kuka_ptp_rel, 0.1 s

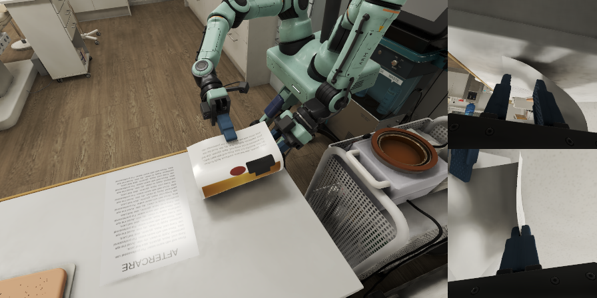R joints -21 76 32 54 37 30 -14, 419 379 906, 0 96 -26, 0 26 96, 2. L joints 44 13 0 135 -51 -37 4, 320 389 822, 76 0 -64, 0 100 0, 34. Torso joints 283. Camera 553 759 1308, -20 -64 -74, -95 33 -3

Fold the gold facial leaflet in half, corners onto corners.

R: GRIP(0.0)
L: PTP_REL {A1 -0.05, A2 1.29, A3 -0.26, A4 -0.18, A5 0.80, A6 -0.87, A7 -1.18}
